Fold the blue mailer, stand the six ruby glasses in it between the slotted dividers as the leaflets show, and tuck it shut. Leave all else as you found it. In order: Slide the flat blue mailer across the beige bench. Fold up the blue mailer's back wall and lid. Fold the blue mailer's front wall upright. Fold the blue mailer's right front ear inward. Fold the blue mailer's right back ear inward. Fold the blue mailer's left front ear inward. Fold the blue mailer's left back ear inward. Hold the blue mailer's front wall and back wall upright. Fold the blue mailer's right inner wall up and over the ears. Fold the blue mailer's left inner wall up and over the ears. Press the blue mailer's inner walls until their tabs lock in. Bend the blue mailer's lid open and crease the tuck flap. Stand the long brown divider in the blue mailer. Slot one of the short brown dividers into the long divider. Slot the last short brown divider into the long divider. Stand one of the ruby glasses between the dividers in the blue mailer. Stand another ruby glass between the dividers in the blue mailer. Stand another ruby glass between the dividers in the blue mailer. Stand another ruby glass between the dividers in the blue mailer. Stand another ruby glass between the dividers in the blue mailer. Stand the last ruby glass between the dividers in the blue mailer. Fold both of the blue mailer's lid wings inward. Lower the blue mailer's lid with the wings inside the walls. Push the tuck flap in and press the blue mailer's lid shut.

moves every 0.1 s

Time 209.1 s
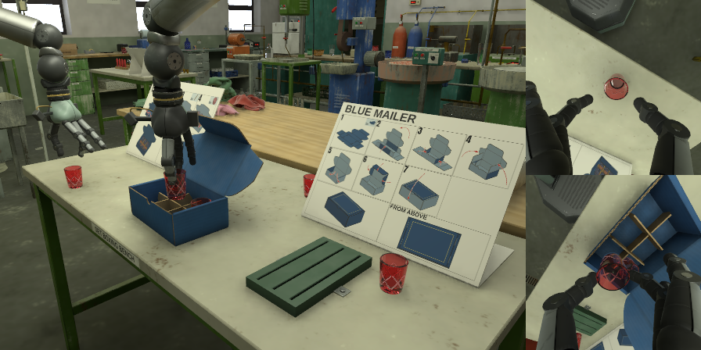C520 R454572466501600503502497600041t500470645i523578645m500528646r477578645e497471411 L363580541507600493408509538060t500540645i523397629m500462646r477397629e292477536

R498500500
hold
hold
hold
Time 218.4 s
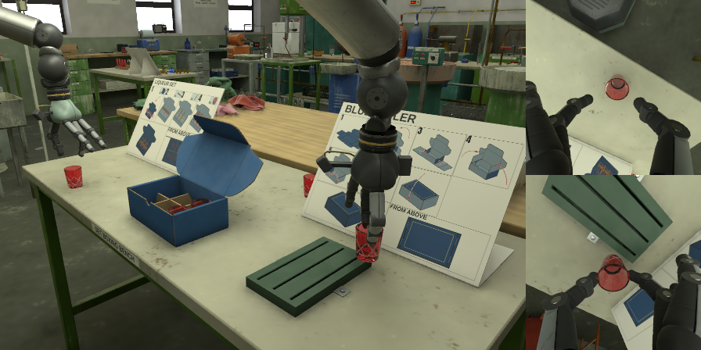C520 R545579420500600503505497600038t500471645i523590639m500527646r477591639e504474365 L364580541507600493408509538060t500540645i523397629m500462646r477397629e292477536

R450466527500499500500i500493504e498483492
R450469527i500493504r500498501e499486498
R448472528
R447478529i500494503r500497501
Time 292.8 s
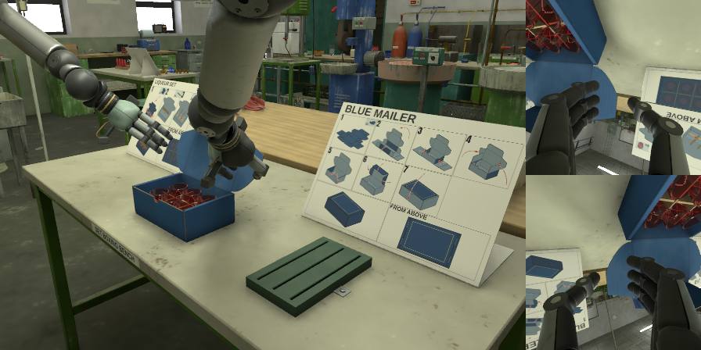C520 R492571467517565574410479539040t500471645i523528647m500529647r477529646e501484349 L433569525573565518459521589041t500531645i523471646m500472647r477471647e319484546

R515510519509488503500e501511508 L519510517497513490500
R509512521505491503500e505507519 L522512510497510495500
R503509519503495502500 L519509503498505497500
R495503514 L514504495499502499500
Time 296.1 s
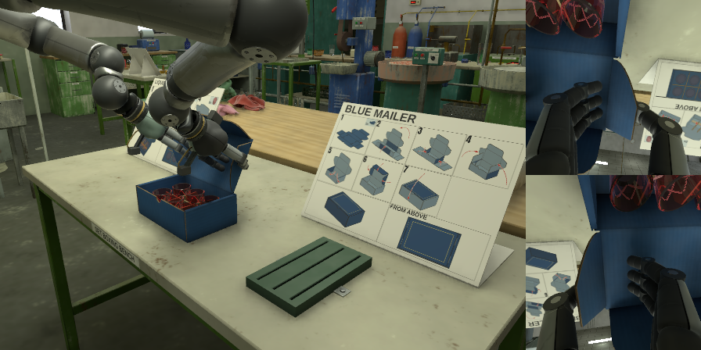C520 R483572485545566560423496564041t500470645i523528646m500529647r477529646e503495384 L451570516559566547434505575035t500527644i523474646m500475646r477476646e356502541

R488498506500502499500 L506498488t500506502i500496501
R490498504 L504498490t500504501m500498500
R491497503499501500500 L503498493500499500500
R493497502 L501498495
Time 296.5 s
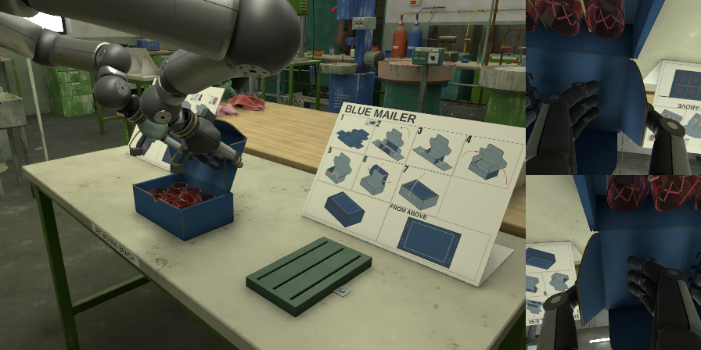C520 R480571486547566558424496565042t500469645i523528646m500529647r477529646e501500388 L453569513558566548433504574045t500535646i523472647m500472647r477472647e360509537

L500499497500499501500t500497500
Lt500495500
Rt500506499
Lt500493499
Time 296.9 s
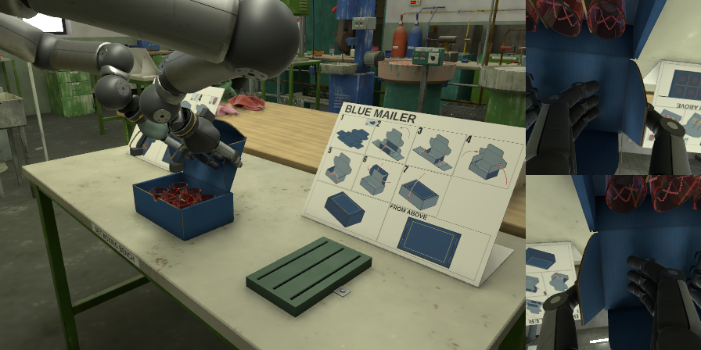C520 R480571486547566558424497565043t500468645i523528646m500529647r477529646e501501388 L453569513557566549433504574045t500535646i523472647m500471647r477472647e361512535

Lt500493499
Lt500492499
Rt500507498 Lt500492499
hold
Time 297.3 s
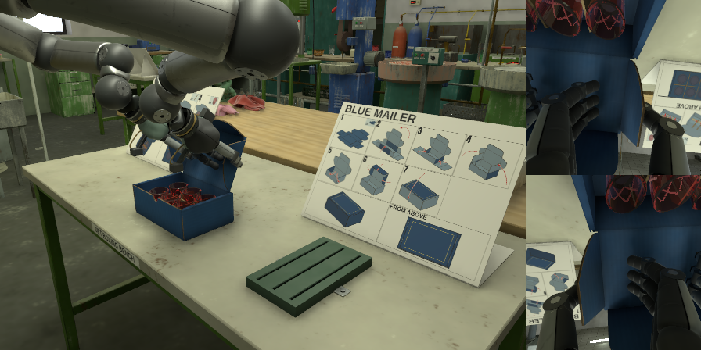C520 R480571486547566558424497565043t500468645i523528646m500529647r477529646e501501388 L453569513557566549432503574043t500532646i523472647m500471647r477472647e361512535

Lt500492498
Rt500507498
hold
Rt500507498
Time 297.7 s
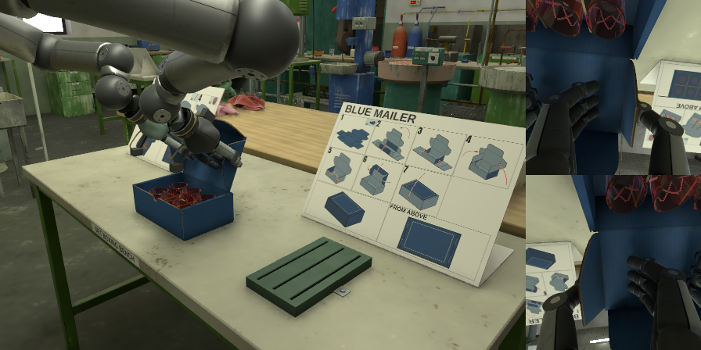C520 R480571486547566558424497565042t500469645i523528646m500529647r477529646e501501388 L453569513557566549432503574041t500530645i523472647m500471647r477472647e361512535

hold
hold
hold
R497499500501500499500t500503499i500498500m500498500r500498500 L499499498501501499500t500497500i500502500m500502500r500502500
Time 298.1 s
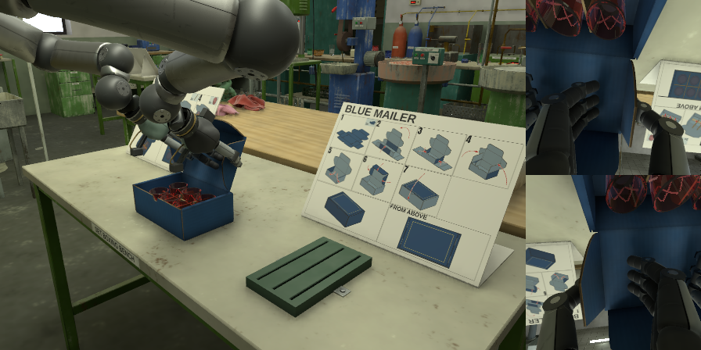C520 R480571486547566558424497565042t500469645i523528646m500529647r477529646e501501388 L453569513557566549433503574041t500530645i523472647m500471647r477472647e361512535

R496499500t500501500i500495500m500494500r500495500 Lt500499500i500506500m500506500r500506500
R495498500501501498500t500501500i500491500m500491500r500491500 L498498498501501498500t500501500i500509500m500509500r500509500
R495498499502501498500t500501500i500490500m500490500r500489500 L497498498502501498500t500499500i500507500m500507500r500507500
R495498499503501498500t500510498i500498499m500498499r500498499 L497498499502501498500t500492498i500500499m500500499r500500499
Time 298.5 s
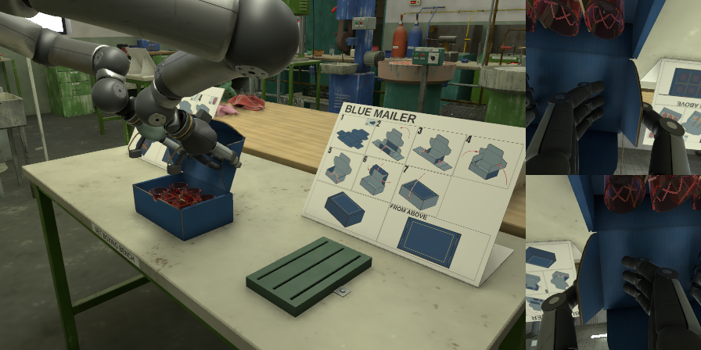C520 R479571486549564559425497566036t500466645i523520646m500520647r477520647e501500389 L452569513559563550434503575035t500532645i523479647m500479647r477479647e360509537

R496498499502501498500t500519495i500497498m500497498r500497498 L498498499502501498500t500483496i500502498m500502498r500502498
R495498499502501498500t500527491i500495497m500494497r500495497 L498497498502501498500t500476492i500506497m500506497r500506497
R495498499502501498500t500524492m500494498 L497497498502501498500t500476492i500507498m500507498r500507498
R495498500502500498500t500522492i500492498m500492498r500492498 L498498499501501498500t500479492i500508498m500508498r500509498
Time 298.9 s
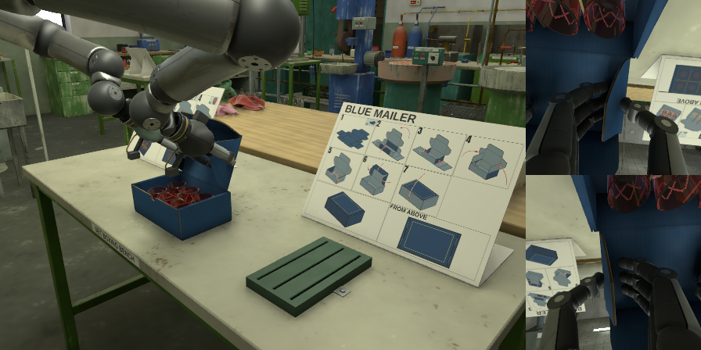C520 R478571485553560560426497567016t500481642i523515644m500515644r477516644e501498391 L451569513561560551435503576014t500516641i523484644m500484644r477484644e361504539

R495498500t500518494i500493499m500493499r500492499 Lt500484494i500507499m500507499r500507499
R496498500501500499500t500515495i500494499m500494499r500493499 L499498498t500491498i500505500m500505500
R498499500t500512496i500495499m500495499r500494499 L499499497500500500500t500496500r500502500
R498499500500500500500t500509497i500496500m500496500r500496500 Lt500495500i500505500r500502501
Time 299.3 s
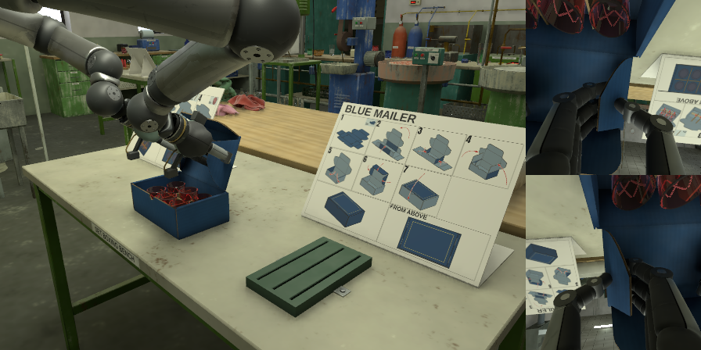C520 R478570485553559561426498567001t500490640i523511643m500508643r477508642e501496393 L451568513562559551435503576004t500511640i523487645m500489644r477490643e361502540

Rt500506499m500498501r500499501 Lt500496500m500502500r500501501
Rt500503500i500497500m500500501r500501502 L500500499500501500500t500497500i500503500m500500501r500500501
Rt500501501i500499501m500501501r500502502 Lt500499500r500499501
Rt500500501i500500501m500502501r500503502 Lt500501501i500501500m500499501r500498501
